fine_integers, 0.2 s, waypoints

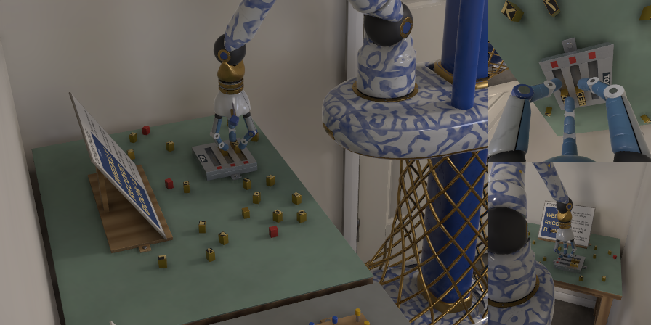R 436 -64 68, 0 -8 -100, 72 -69 5, 30, tips 0 -23 147, 20 12 146, -21 11 147. Base. Camera 915 1582 990, -25 -83 -50, -95 32 -5
43611,-6444,6823,28235,11975,-545,3021,0,-2287,14654,1980,1159,14644,-2051,1148,14695,0,0,0

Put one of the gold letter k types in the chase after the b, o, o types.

42955,-4802,6799,25355,17603,-689,3082,0,-2260,14653,1994,1160,14640,-2040,1136,14699,1,-1,1
